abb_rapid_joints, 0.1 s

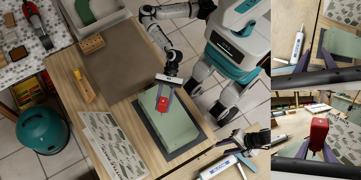R joints 97 34 -84 110 53 -56 -124, 588 9 296, 72 47 -51, 55 -84 0, 42. L joints 103 74 -83 101 105 -81 -140, 501 330 245, 34 -33 -88, 12 -92 39, 44. Torso joints 329. Base. Camera 944 314 1628, -22 -32 -92, -75 66 -5
T_ROB_R: MoveAbsJ [97.1,34.1,-84.5,110.5,52.6,-56.3,-123.8], vmax, fine, tool0;
T_ROB_R: g_MoveTo 41.7;
T_ROB_L: MoveAbsJ [102.7,73.6,-83.4,100.8,104.8,-80.6,-140.3], vmax, fine, tool0;
T_ROB_L: g_MoveTo 44.4;
Set_torso [328.9];
Set_base [0.0,0.0,0.0];

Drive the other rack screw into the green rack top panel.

T_ROB_R: MoveAbsJ [97.5,45.1,-83.5,118.2,55.6,-56.6,-125.7], vmax, fine, tool0;
T_ROB_R: g_MoveTo 31.7;
T_ROB_L: MoveAbsJ [102.7,73.7,-83.4,100.9,104.6,-80.5,-140.2], vmax, fine, tool0;
